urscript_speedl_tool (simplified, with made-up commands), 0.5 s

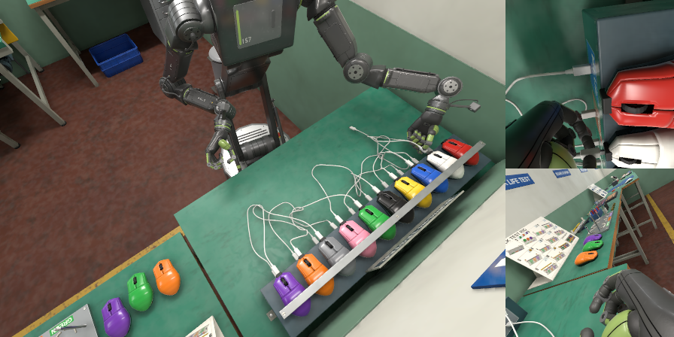R -134 753 423, 48 35 -80, -86 1 -51, 10, tips 18 29 106, 18 64 107, 6 43 74, -10 40 66, -22 39 60. L 549 751 463, -40 14 -90, 2 -99 -16, 0, tips 16 -36 106, 21 -53 109, 7 -45 63, -10 -43 56, -22 -42 51. Base. Camera 855, -5 87 48, 100 5 0

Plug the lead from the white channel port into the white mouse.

right: speedl(in_tool([0.000, 0.000, 0.000, 0.00, 0.00, 0.00]), a=5)
right: rq_move(229)
right: set_thumb([0.000, 0.000, 0.000])
right: set_index([0.000, 0.000, 0.000])
right: set_middle([0.000, 0.000, 0.000])
right: set_ring([0.000, 0.000, 0.000])
right: set_little([0.000, 0.000, 0.000])
left: speedl(in_tool([0.000, -0.001, 0.001, 0.00, 0.00, 0.00]), a=5)
left: rq_move(255)
left: set_thumb([0.002, -0.015, -0.012])
left: set_index([0.003, 0.016, -0.014])
left: set_middle([0.000, 0.000, 0.000])
left: set_ring([0.000, 0.000, 0.000])
left: set_little([0.000, 0.000, 0.000])
set_base([0.000, 0.000, 0.000])
